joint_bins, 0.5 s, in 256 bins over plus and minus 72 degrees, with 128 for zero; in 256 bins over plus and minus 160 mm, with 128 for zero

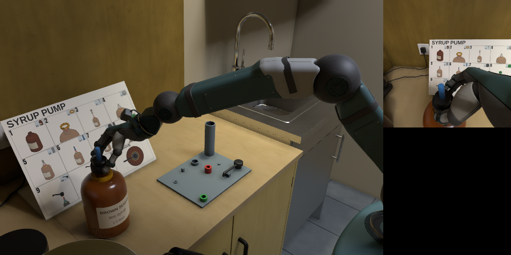R joints -32 32 79 19 59, 660 416 1003, 7 65 -76, 98 -20 -8, 43, tips 13 16 124, 24 74 125, 7 74 125. Torso joints 507. Camera -4 781 1500, 61 -64 -48, -72 -69 0

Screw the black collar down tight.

128 130 121 138 120 142 128 121 128 128 136 128 128 134 128 128
